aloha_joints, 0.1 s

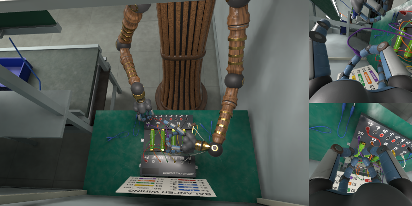R joints -64 -30 51 124 20 -86 -46, 495 -274 186, 30 6 -95, 34 92 17, 25, tips 0 -23 176, 21 0 175, 0 22 176, -23 0 176. L joints 14 35 -41 59 100 -84 -35, 678 -115 325, -26 -94 -21, -78 33 -53, 4, tips 0 12 161, 115 0 177, 0 -12 161, -116 0 177. Torso joints 624. Base. Camera 934 -63 1466, -39 -11 -92, -4 99 -10
[0.241, 0.603, -0.717, 1.028, 1.742, -1.468, -0.618, 0.02, 0.000, 0.012, 0.161, 0.115, 0.000, 0.177, 0.000, -0.012, 0.161, -0.116, 0.000, 0.177, -1.120, -0.520, 0.892, 2.164, 0.352, -1.493, -0.804, 0.13, 0.000, -0.023, 0.176, 0.021, 0.000, 0.175, 0.000, 0.022, 0.176, -0.023, 0.000, 0.176, 0.624, 0.000, 0.000, 0.000]

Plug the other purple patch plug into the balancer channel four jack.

[0.230, 0.603, -0.715, 1.013, 1.742, -1.461, -0.631, 0.00, 0.000, 0.002, 0.153, 0.115, 0.000, 0.177, 0.000, 0.005, 0.148, -0.116, 0.000, 0.177, -1.159, -0.555, 0.906, 2.192, 0.358, -1.412, -0.885, 0.12, 0.000, -0.020, 0.175, 0.017, 0.000, 0.173, 0.000, 0.018, 0.174, -0.019, 0.000, 0.174, 0.623, 0.000, 0.000, 0.000]
